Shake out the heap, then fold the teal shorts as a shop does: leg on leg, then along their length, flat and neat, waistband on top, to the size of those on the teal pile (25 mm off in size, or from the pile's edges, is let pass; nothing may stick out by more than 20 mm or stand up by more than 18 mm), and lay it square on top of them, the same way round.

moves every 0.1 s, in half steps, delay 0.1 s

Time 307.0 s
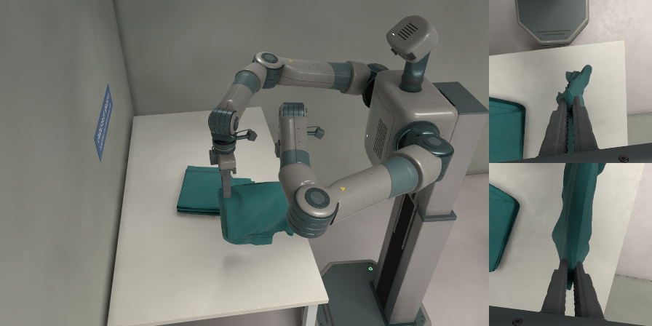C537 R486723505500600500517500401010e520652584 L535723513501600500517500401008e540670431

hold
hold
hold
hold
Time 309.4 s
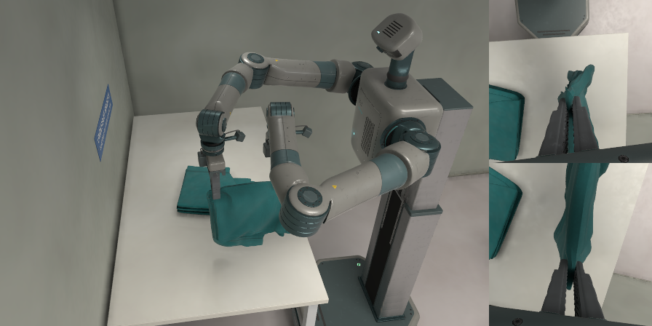C537 R475723503500600500523500403010e508653584 L524723515501600500523500403008e535670432

B538475525
B531480521
L511494499 B522486515
B510493507
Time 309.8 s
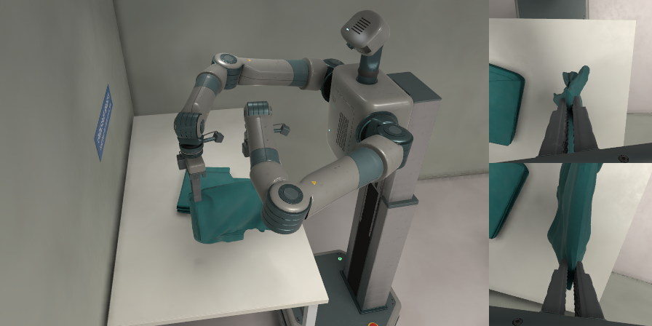C537 R462723501500600500530500405010e488652583 L510723515501600500530500404008e527669434

hold
hold
hold
hold
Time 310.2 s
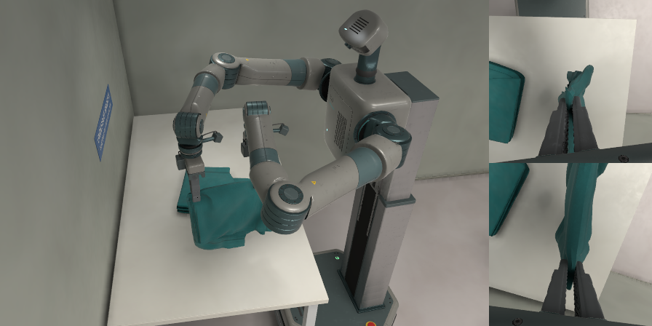C537 R462722500500600500531500405010e485652583 L510722515500600500530500405008e525669434

hold
hold
hold
hold
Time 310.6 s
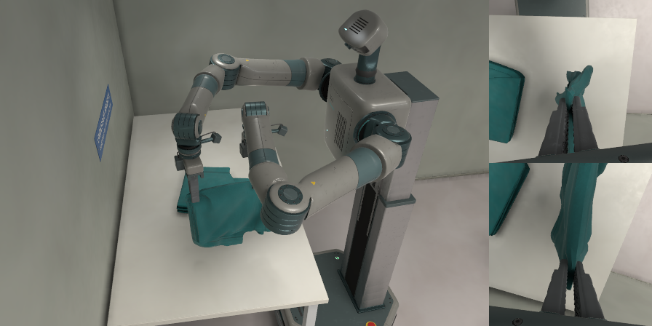C537 R461723500500600500530500405010e485652583 L509723515501600500530500405008e525670434

hold
hold
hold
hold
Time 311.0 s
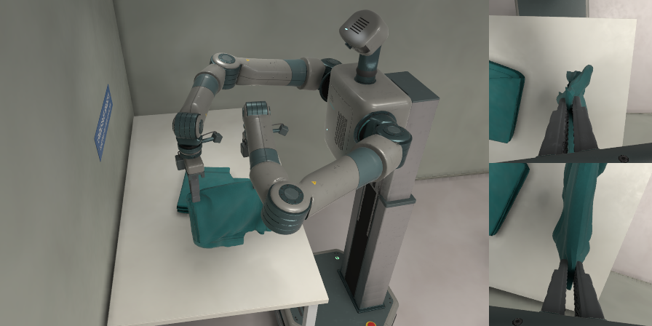C537 R462723500500600500531500405010e485652583 L509723515501600500530500405008e525669434

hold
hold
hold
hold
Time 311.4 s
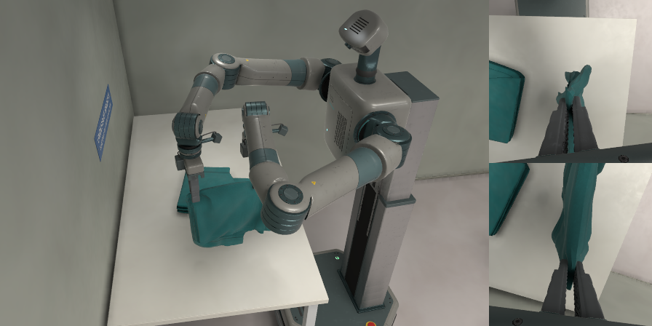C537 R461723500500600500531500405010e485652583 L509723515501600500530500405008e525670434

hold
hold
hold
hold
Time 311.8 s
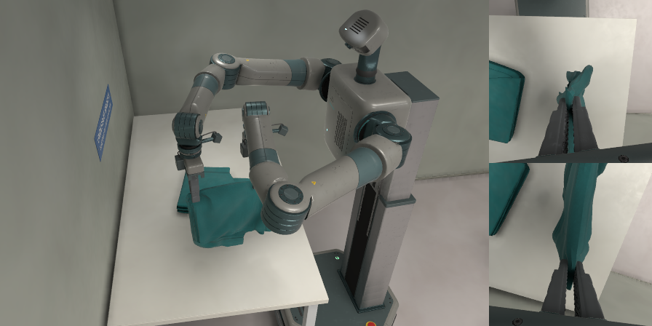C537 R461723500500600500530500405010e485652583 L509723515501600500530500405008e525670434

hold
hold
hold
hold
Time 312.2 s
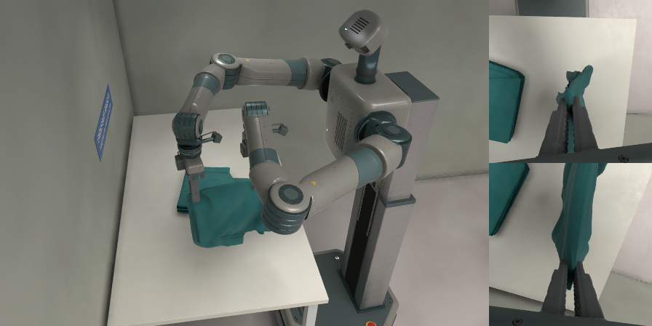C537 R461723500500600500530500405010e485652583 L509723515501600500530500405008e525670434

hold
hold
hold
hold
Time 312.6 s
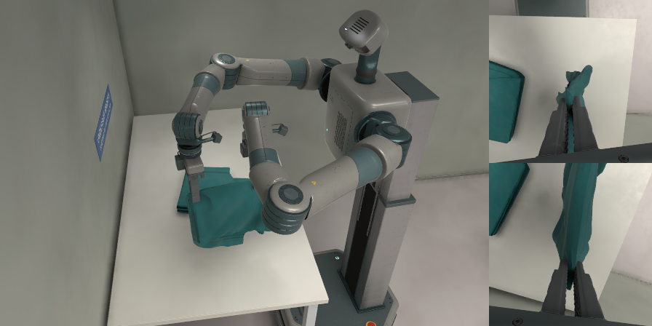C537 R461723500500600500530500405010e485652583 L509723515501600500530500405008e525670434

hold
R501496506 L501498506
R497496524503502501500 L498496517503502501500
R491496543503506501500 L493496533503506501500
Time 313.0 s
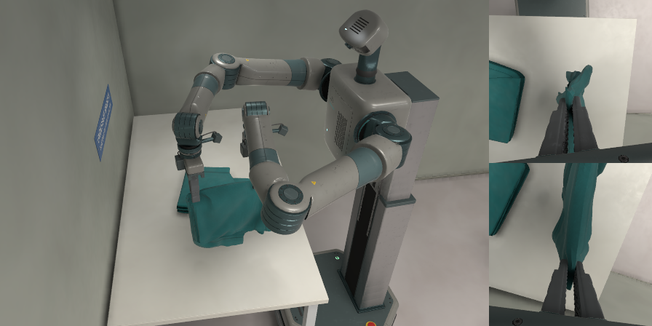C537 R461723500500600500530500405010e485652583 L509723515501600500530500405008e525670434

R488496558505508502500 L491496546505508502500
R486496567505510502500 L489496551505508502500
R486496567505510502500 L489496551505508502500
R486496567505510502500 L489496551505510502500
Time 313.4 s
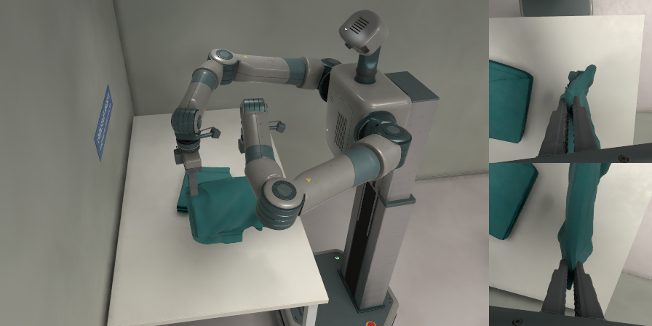C537 R459723509499600503526503404010e483651589 L507723522500600503526503404008e522670438

R486496567507508501500 L489498551505510502500
R486496567507508501500 L489498551506510503500
R486496567507508501500 L489496551508508502500
R485496565505510502500 L489496551508508502500
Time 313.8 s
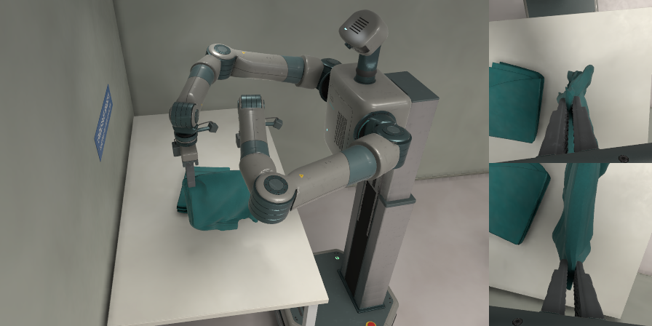C537 R456722520499600506521506403010e481650597 L505723530499600506521506402008e518670444

R485496565505510502500 L489496551507508501500
R486496567505510502500 L489496551505510502500
R486496567507510501500 L488496550505510502500
R486496567507508501500e497492538 L489496551506508503500
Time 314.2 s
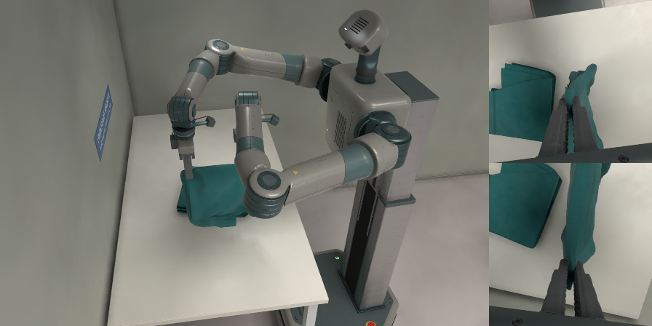C537 R454722530499600509516509402010e480649604 L503722538499600509516509402008e515671449

R485496565507508501500 L488496550506508503500
R487494564505508502500 L489496551508508502500
R490496566507508501500 L492496552507508501500
R491496568507508501500 L493498556507508501500
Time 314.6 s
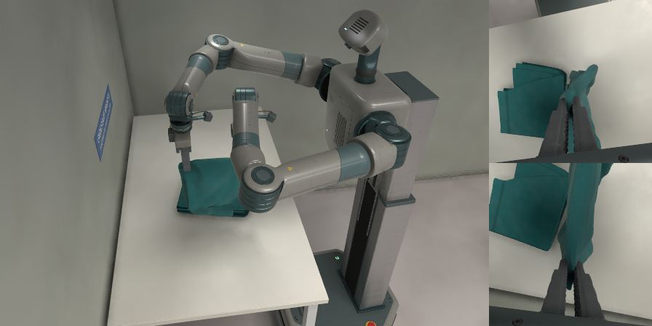C537 R451722540499599513511513401010e479647611 L500722546499599513511513401008e511672455

R494498569509506500500 L494498557507506501500
R494496569507506501500 L495498559509506500500
R494496569509506500500 L495496559509506500500
R494496569510506502500 L495496559509506500500
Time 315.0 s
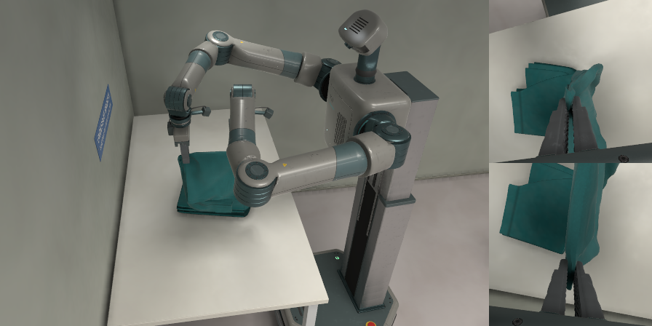C537 R449722552499599517508517402010e479647619 L499722555499599517508517402008e508673461

R496498568509506500500 L495498559508506502500
R496498568507506501500 L495498559508506502500
R496496568507506501500e504494537 L496498556510506502500
R496496568509506500500 L494496557509506500500
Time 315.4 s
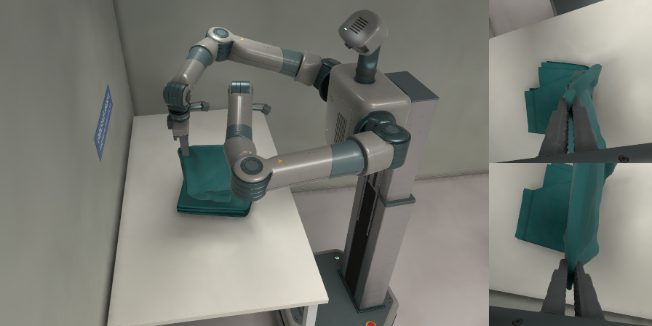C537 R448722563500598521504521402010e479646626 L498722565500598521504521402008e505675468

R496496568509506500500 L494496557509506500500
R495498566509506500500 L495496559509506500500
R495496566507506501500 L496498556509506500500
R496496568509506500500 L496498556508506502500
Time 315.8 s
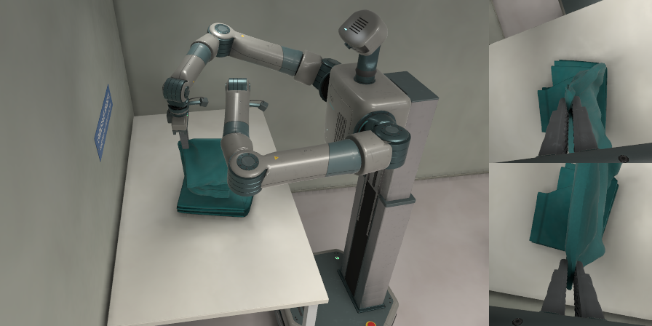C537 R447722574501597526501526403010e480645633 L496722575501597526501526403008e503676475

R496496568510506502500 L496498556508506502500
R496498568510506502500 L497496558510506502500
R495496566507506501500 L496496556509506500500
R495496566507506501500e506498533 L496496556509506500500
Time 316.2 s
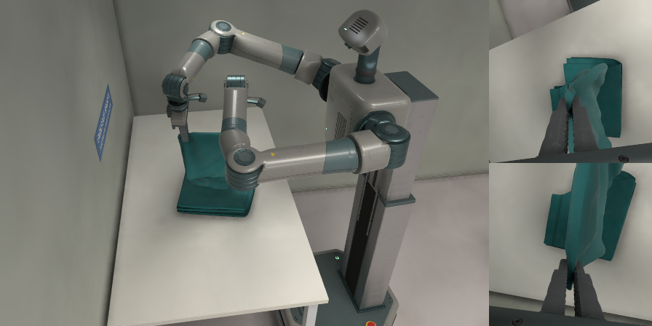C537 R445722585501595530498530405010e481645640 L495722584501595530498530405008e502678481

R495496566509506500500e507498530 L494496557509506500500
R495496566509506500500e508496528 L496498556510506502500
R495496566509506500500 L496498556510506502500
R496496565509506500500 L496496556510504502500
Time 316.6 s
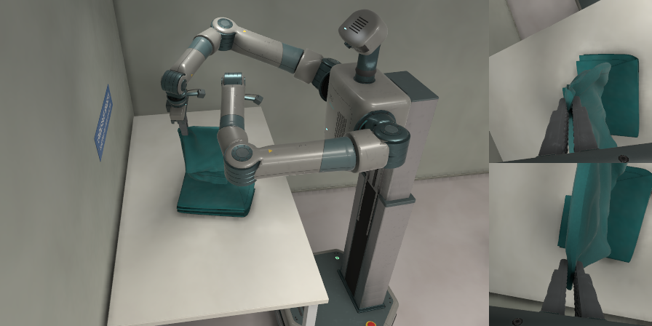C537 R444722598503594535494535406010e483644648 L493722595503594535494535406008e500680490

R501498565510504502500 L500498559509504500500
R504500566510502502500 L503500562509502500500
R505502565509500500500 L509502563509502500500
R508504566509500500500 L510504565509500500500
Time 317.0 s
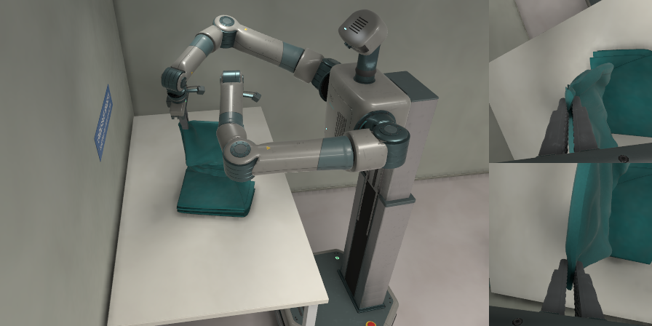C537 R443722608503592539492539408010e485644653 L493722604504592538493538408008e500681496

R510504565509500500500 L510504565509500500500
R510504565509500500500 L508504566510500502500
R508502566509500500500 L510504565512500501500
R507502564511500499500 L510504565512500501500e502514542
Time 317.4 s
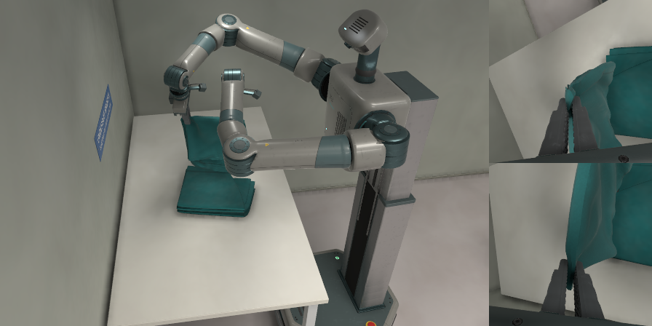C537 R444723619503590543493543410010e487645660 L494723615504590543493543410008e499683504

R507502564511500499500 L509504563509500500500
R509502563509500500500 L510502565509500500500
R510502565509500500500e514502531 L510502565509500500500
R510504565509500500500 L510502565511500499500
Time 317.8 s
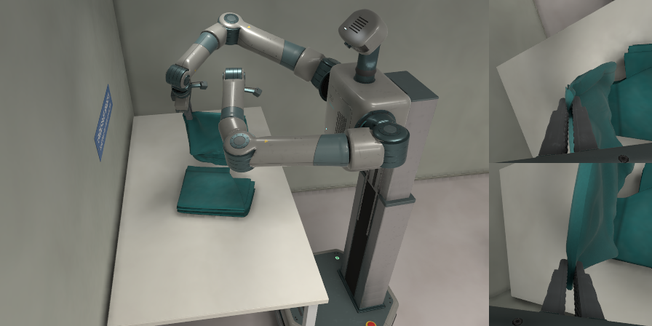C537 R445724630504588547493547412010e489646666 L495725626504588547493547412008e500685511

R508502566509500500500 L510502565511500499500
R508506562509500500500 L508506562511500499500
R507518544509500500500 L507518544509500500500
R503532523 L503532523
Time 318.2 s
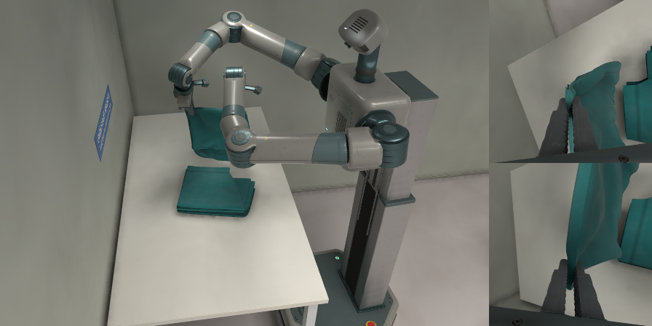C537 R446726641504586551493551414010e492646672 L496726637505586551493552415008e501687519

R503544505 L504542507505500502500
R501548497504500500500 L503548496
R502546490 L502546487504500500500
R502542483503500501500 L502542483
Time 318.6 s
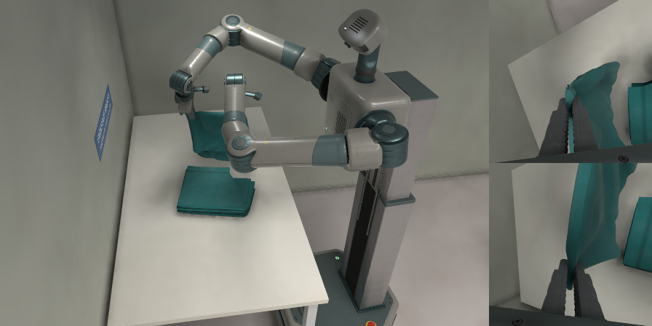C537 R446734642505584554493554416010e491651672 L496734638505584554493554416008e502694519

R501538477503500501500 L503540476503500501500
R501536472 L502538474503500501500e502528470
R501536472503500501500 L501538472
R501536472e479518466 L501536472
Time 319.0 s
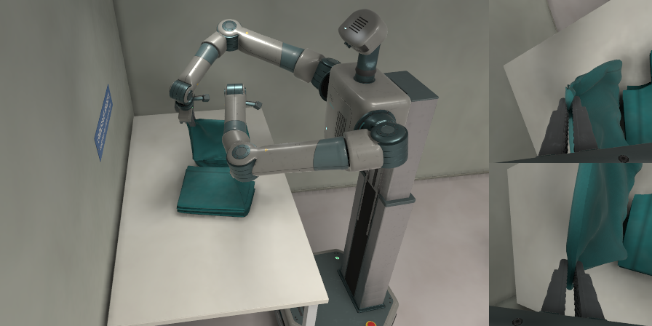C537 R446740639505584555493555417010e488654669 L496740635504584555493555417008e502698516

R500534470 L502536470502500499500
R500532466503500501500 L501532468504500500500
R499530464 L501530463
R501530463 L500530462
